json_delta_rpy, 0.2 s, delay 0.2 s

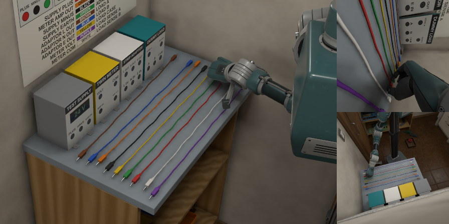R 277 -608 13, -21 -68 -70, 95 -32 2, 7, tips 14 31 124, 15 62 125, 7 44 74, -10 40 66, -22 39 60. Base. Camera 216 921 1104, 12 -76 -63, -98 -20 6

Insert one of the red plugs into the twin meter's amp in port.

{"arm": {"position": {"x": -3.5, "y": -9.4, "z": 1.4}}}
